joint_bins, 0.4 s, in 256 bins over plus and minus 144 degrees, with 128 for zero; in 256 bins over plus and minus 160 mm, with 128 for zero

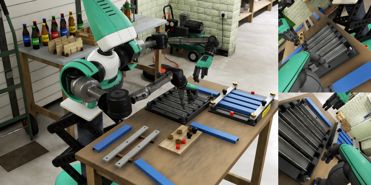R joints 107 27 -86 103 85 -58 -4, 500 81 97, 17 -5 -98, 20 98 -1, 44, tips 15 17 125, 23 76 125, 7 76 125, -10 41 66, -21 39 59. L joints 87 80 -64 84 124 -101 -92, 453 416 89, 0 -1 -100, 19 98 -1, 45, tips 15 -17 124, 24 -77 125, 6 -77 125, -9 -40 64, -22 -39 58. Torso joints 147. Base. Camera 987 -1389 940, -41 79 -45, 89 45 0

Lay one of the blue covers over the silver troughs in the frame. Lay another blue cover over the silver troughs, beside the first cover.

126 123 132 105 141 123 106 117 128 128 128 128 128 128 128 128 128 128 128 128 128 128 128 125 128 127 125 127 130 124 120 128 128 128 128 128 128 128 128 128 128 128 129 129 128 129 126 128 128 128
